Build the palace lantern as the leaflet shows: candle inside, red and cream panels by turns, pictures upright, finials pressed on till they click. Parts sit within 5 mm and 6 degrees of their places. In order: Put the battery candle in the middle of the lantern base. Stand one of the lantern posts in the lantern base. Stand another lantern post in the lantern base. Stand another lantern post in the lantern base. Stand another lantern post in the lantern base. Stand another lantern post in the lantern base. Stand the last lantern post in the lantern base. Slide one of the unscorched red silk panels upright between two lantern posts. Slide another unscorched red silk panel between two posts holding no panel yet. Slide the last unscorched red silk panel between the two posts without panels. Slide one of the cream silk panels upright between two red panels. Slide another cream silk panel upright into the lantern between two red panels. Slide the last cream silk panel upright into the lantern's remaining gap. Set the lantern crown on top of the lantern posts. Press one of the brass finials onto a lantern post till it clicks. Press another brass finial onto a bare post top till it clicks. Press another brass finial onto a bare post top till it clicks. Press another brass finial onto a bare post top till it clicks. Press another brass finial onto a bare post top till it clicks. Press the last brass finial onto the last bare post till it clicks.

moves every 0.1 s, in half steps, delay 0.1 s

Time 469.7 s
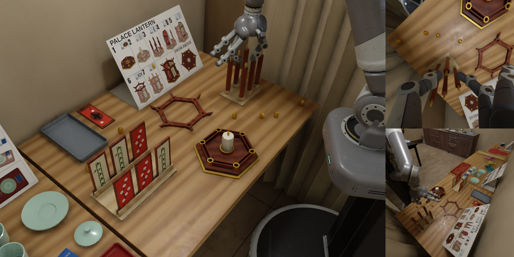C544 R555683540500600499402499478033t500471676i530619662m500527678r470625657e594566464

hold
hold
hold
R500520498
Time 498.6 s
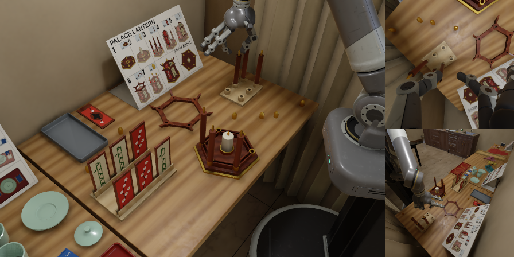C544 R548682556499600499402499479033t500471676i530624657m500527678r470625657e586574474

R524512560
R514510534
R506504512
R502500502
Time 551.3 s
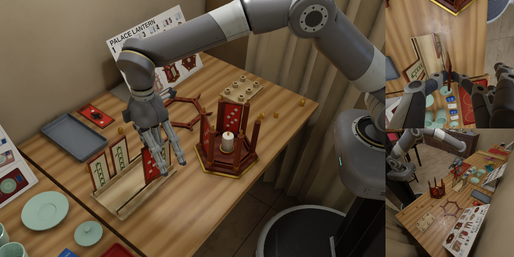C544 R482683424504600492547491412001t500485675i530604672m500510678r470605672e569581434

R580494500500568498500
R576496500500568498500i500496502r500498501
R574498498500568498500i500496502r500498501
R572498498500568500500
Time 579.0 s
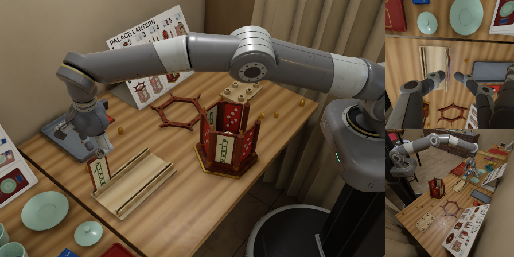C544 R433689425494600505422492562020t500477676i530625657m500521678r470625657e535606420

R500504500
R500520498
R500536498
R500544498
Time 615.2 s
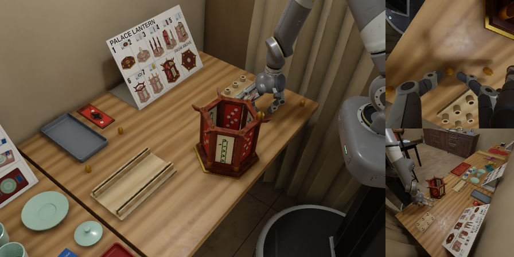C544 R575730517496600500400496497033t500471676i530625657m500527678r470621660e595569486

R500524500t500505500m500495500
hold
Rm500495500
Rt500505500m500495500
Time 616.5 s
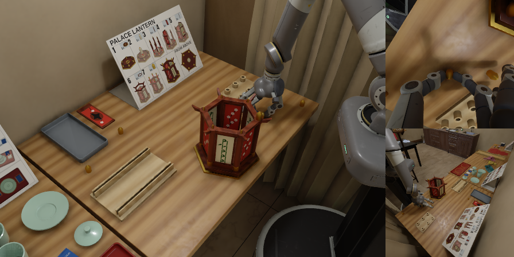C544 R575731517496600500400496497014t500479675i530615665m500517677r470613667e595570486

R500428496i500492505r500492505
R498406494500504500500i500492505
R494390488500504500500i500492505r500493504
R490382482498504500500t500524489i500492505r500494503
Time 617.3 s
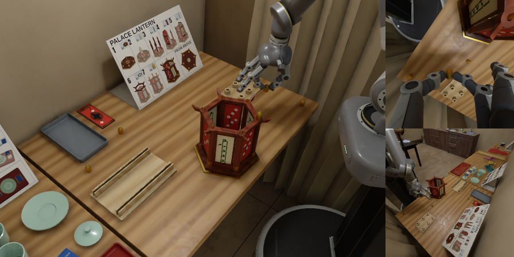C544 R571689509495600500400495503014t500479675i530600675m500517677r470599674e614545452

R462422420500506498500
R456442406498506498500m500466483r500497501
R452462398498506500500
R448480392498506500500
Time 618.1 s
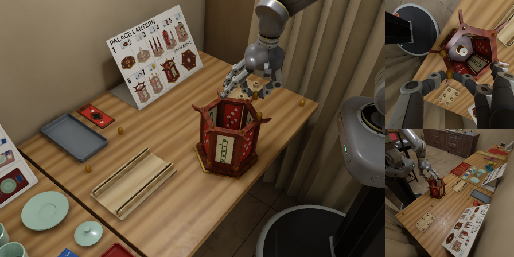C544 R551672466496600501401496512014t500479675i530600675m500517677r470594676e625541436

R452522400498504500500
R464528424
R480534454498502502500
R492526480
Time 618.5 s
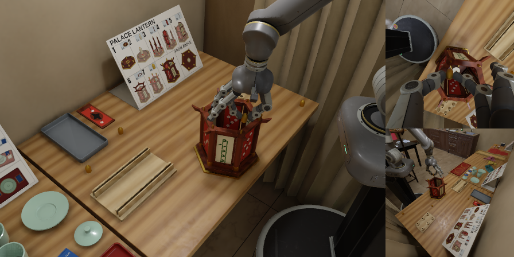C544 R542677447497600501401496514014t500479675i530600675m500517677r470594676e617543435

hold
R500500500
hold
hold
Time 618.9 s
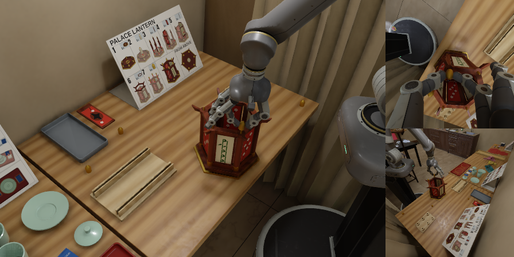C544 R542680445496600501401496515014t500479675i530600675m500517677r470594676e616543435

R500504502500500498500
R502508504500500494500
R500510502500500492500
R500510502
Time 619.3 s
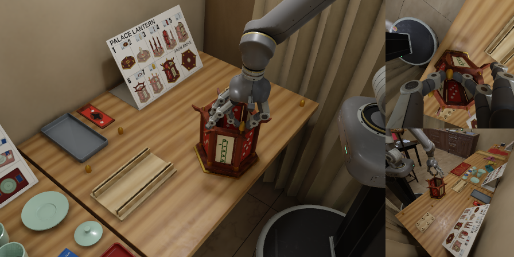C544 R542681445499600501401499515014t500479675i530600675m500517677r470594676e613544436

R500510500
R500510500
R500510500
R500512500
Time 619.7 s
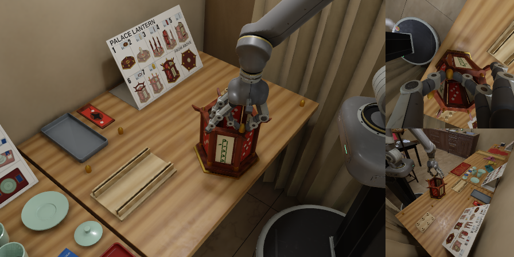C544 R542684445500600501401500515014t500479675i530600675m500517677r470594676e611544436

R500510500
R500510500
R500514500
R500516500
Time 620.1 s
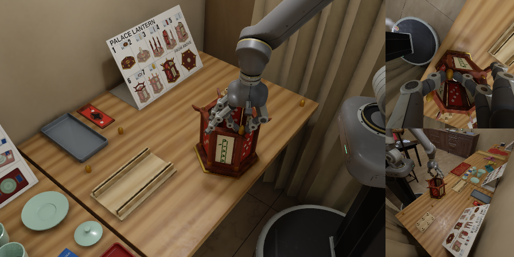C544 R542685445500600501401499515014t500480675i530600675m500517677r470594676e610544436

R500520502
R502524502
R502522500
R502514500
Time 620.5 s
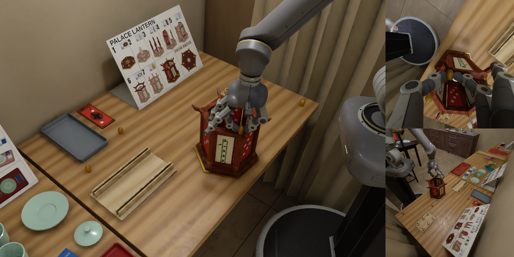C544 R542686446498600501401498515012t500481674i530603673m500516677r470594676e609545436

R504506500t500521491i500498501m500466483
R502502500
hold
R500502500
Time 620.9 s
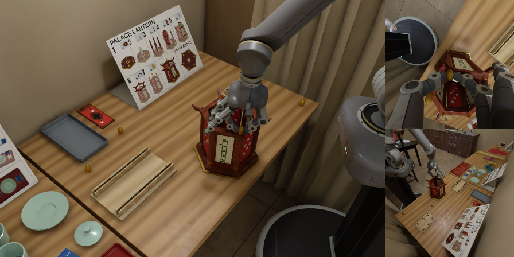C544 R542686446499600501401498515012t500481674i530603673m500516677r470594676e610545436

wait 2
Rt500516494m500475489
Rt500505499i500499500m500492498
Rt500499500i500501500m500501500
Rt500498500i500501500m500502500
Rt500497499i500500501m500503499
Rt500495500i500502499m500504500r500502499
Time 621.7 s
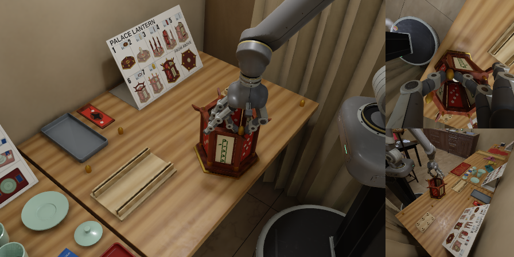C544 R542686446499600501401499515017t500479675i530603673m500519677r470594676e609545436

Rt500494500i500508495m500506500r500515492
Rt500496501i500517487m500507501r500520489
R500498500t500496501i500518486m500508502r500520488
R500484500t500497501i500517486m500508502r500516489
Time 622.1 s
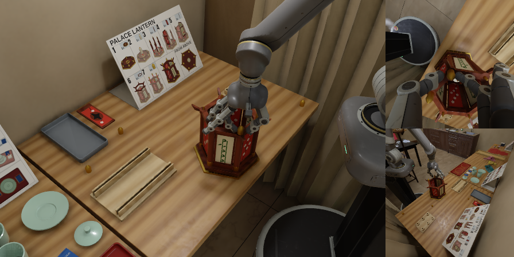C544 R542686446499600501401499515026t500474675i530611668m500524677r470610668e609545436

R500470502i500508494m500505501r500511491
R500460510500504500500i500506495m500499500r500507494
R502460524500512500500i500505495
R504472554500528500500t500499500i500503497r500502498
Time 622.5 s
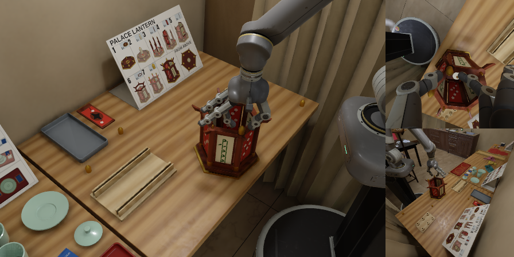C544 R542679447499600501402499517034t500472676i530622660m500529678r470623659e615543436

R506486584500544500500i500502498
R508494602500558500500i500505496r500501499
R508496608500568500500
R508498602500570500500i500503497
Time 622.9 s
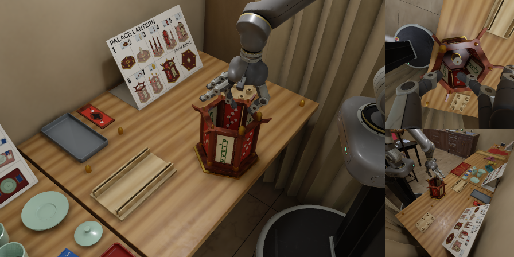C544 R544676466499600501415499552033t500471676i530623658m500527678r470624657e614544439

R508500596502570502500
R508506592502570502500
R506512588502570500500
R504522584502570500500
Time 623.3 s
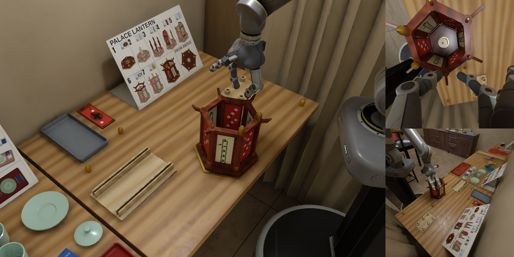C544 R545677490499600501461499592033t500471676i530625657m500527678r470624657e608546445

R506534580504568500500
R506548572504568500500
R504560564504570500500
R504572554502570500500
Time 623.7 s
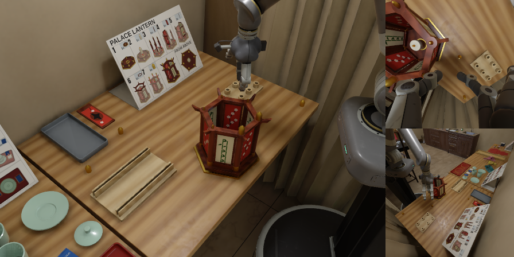C544 R547687506501600502515498599033t500471676i530625657m500527678r470624657e596552452

R504580544502570502500
R502590534504568502500e438548534
R502600526504566500500
R500606518504564500500
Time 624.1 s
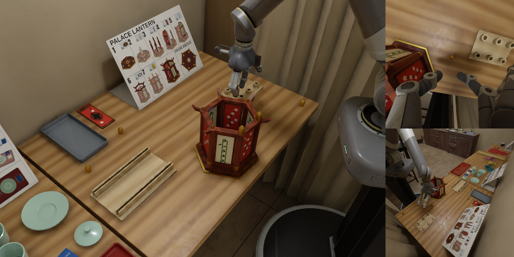C544 R548707515503600502564496577033t500471676i530625657m500527678r470624657e581563460

R500600510504556500500
R500578504502538502500
R500552500502520502500
R500524498502508502500
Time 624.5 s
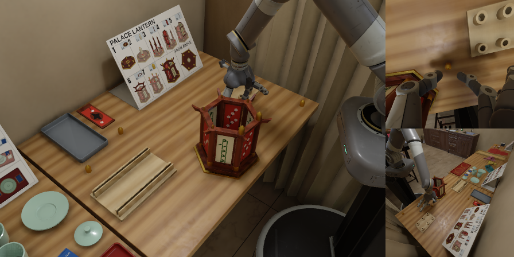C544 R548725517504600502585495553033t500471676i530625657m500527678r470624657e571575464

hold
hold
R500500500500500500500
hold
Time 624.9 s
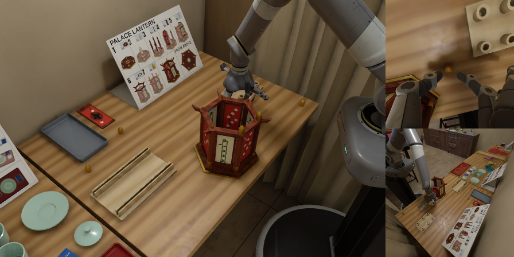C544 R548726516504600502585496553033t500471676i530625657m500527678r470624657e571575464

R500504500
R500518498
R498530498
R498534500
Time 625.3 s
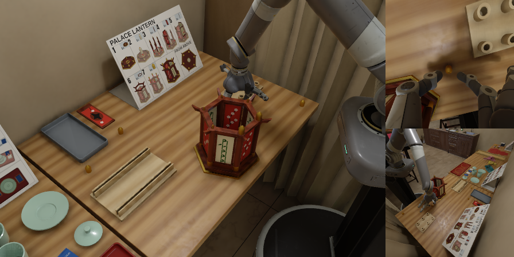C544 R547728516504600502585496552033t500471676i530625657m500527678r470624657e569578466

R498530502t500505500m500495500
R500518500
Rm500495500
Rt500505500m500494500
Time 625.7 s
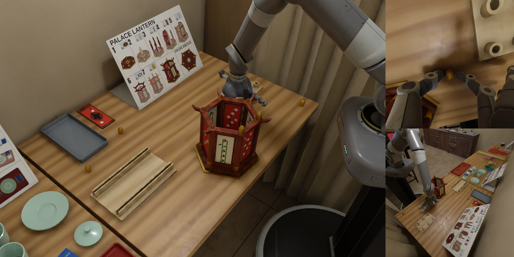C544 R547734516504600502585496552026t500474676i530625657m500523678r470624657e567581468

Rt500505500m500494500
Rm500494500
Rt500500501m500499499
Rt500509497i500496503m500485494r500497503
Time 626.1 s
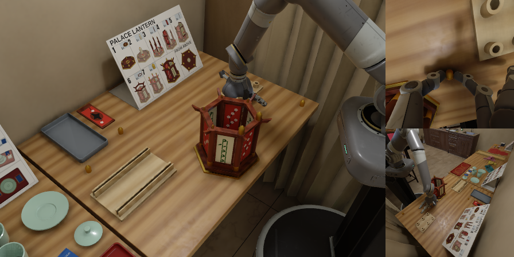C544 R547734516504600502585496552018t500478676i530625657m500519679r470624657e568581468

Rt500518492i500493506m500472486r500493506
Rt500524488i500493506m500464481
R500496500i500492506m500466482r500492506
R500484500500498500500t500523489i500492506m500465482r500492506
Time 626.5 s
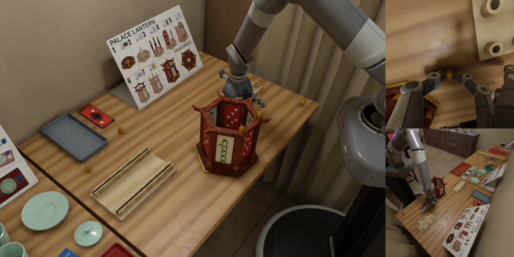C544 R547733516504600502585496552014t500480675i530617663m500517677r470618663e568581467

R500466500500496500500i500492506r500492506
R502442500500488500500t500522490i500492505r500492505
R502420498500476500500i500492505r500492505
R500398494500464500500i500492505r500492505
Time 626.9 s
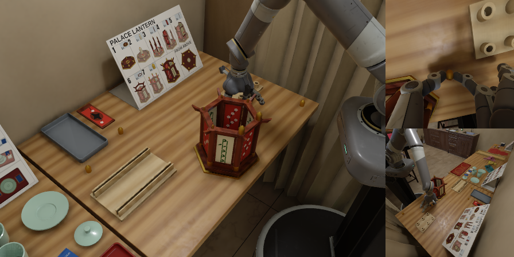C544 R547721516503600503579496561014t500480675i530607670m500517677r470608670e573572463

R500382490500456498500i500492505r500492505
R502378486500448498500i500492504r500492504
R504380480498444498500
R504382468498444498500i500496502
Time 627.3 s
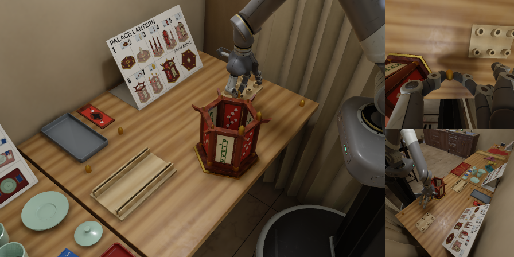C544 R547698514502600504555495583014t500480675i530599674m500517677r470599675e589556454

R506394454498446498500i500496502r500496501
R508422434500452498500
R508454418500458498500
R510482406498462498500
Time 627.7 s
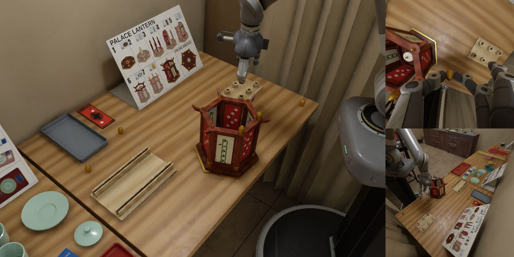C544 R549678502500600505520495598014t500480675i530595676m500517677r470594676e607546444

R510502406498466498500
R508516428498478498500
R504522460498488498500
R500516484
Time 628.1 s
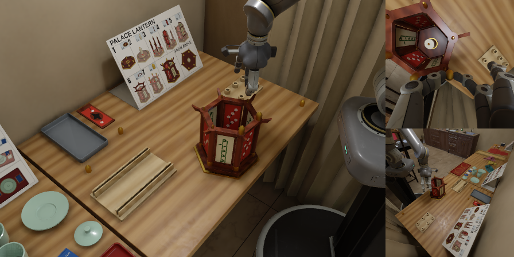C544 R551679484500600505497495600014t500480675i530594677m500517677r470594676e612544440

hold
hold
hold
R500500500
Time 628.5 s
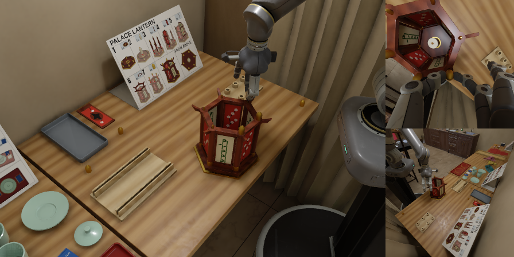C544 R551680483500600504497496600014t500480675i530594677m500517677r470594676e612544440

R502504500
R502508498498500500500
R502510500
R500512500
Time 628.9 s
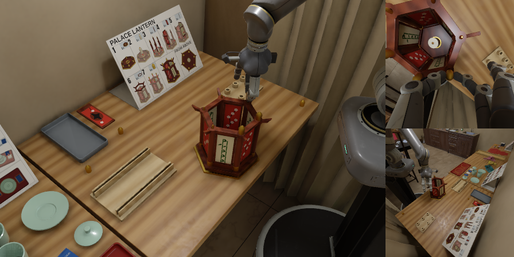C544 R551682483500600503497497600014t500480675i530594677m500517677r470594676e611545441

R500512500
R500510500
R500510500
R500510500
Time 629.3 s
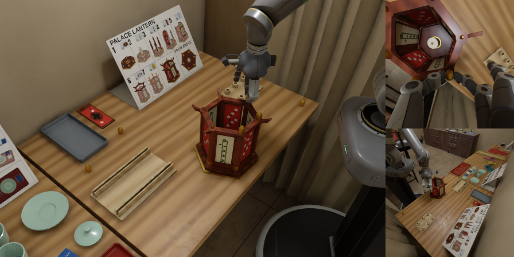C544 R551684483500600503497497600014t500480675i530594677m500517677r470594676e609545441

R500510500
R500510500
R502514500
R502518500
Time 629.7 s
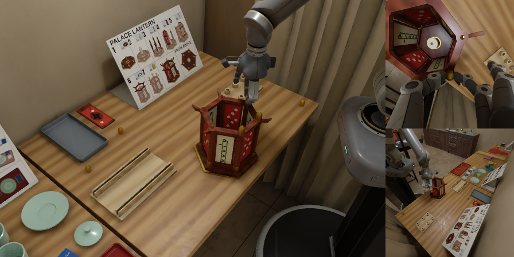C544 R551686483500600503497496600013t500481674i530594677m500517677r470594676e608545441

R502520500
R502522498
R502520498
R502512500
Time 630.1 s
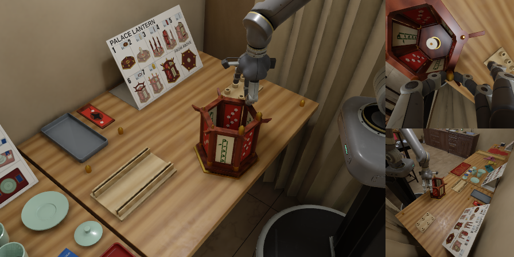C544 R551686483499600504497496600012t500481674i530594677m500517676r470594676e607546442

R502508500
R502506498
R502506498
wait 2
R502502500
R502500500t500517493m500473488
Rt500506498m500490497
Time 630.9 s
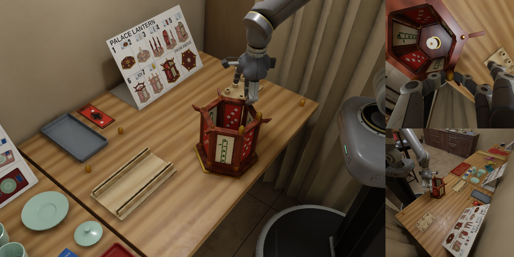C544 R551686483500600504497496600014t500480675i530594677m500517677r470594676e608546441

Rt500499500m500501500
Rt500498500m500502500
Rt500497500m500502500
R500500500t500497500m500503500
Rt500497500i500502499m500504500r500502499
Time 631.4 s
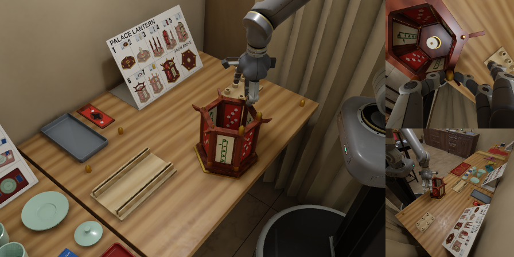C544 R551686483500600503497497600021t500477675i530594677m500521677r470594676e608546441

Ri500504498r500504498
Rt500498500i500516491m500503500r500514493
Rt500498501i500519489r500522488
R500498500t500496501i500519488m500503501r500520488
